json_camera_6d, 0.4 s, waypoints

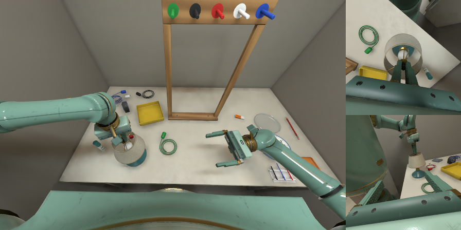R 163 137 461, -99 16 -2, -14 -77 62, 110. L -216 104 496, 0 61 79, -93 28 -22, 11. Base. Camera 670, 0 -61 -80
{"right": {"position": [0.163, 0.137, 0.461], "rotation": [-0.079, -0.619, -0.782, -0.139, -0.770, 0.623], "gripper": 0.110}, "left": {"position": [-0.216, 0.104, 0.496], "rotation": [0.356, 0.737, -0.575, -0.934, 0.282, -0.218], "gripper": 0.011}, "base": [0.000, 0.000, 0.000]}

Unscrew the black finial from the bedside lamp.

{"right": {"position": [0.163, 0.137, 0.462], "rotation": [-0.080, -0.619, -0.782, -0.139, -0.770, 0.623], "gripper": 0.110}, "left": {"position": [-0.216, 0.104, 0.497], "rotation": [0.358, 0.736, -0.575, -0.934, 0.283, -0.219], "gripper": 0.021}, "base": [0.000, 0.000, 0.000]}
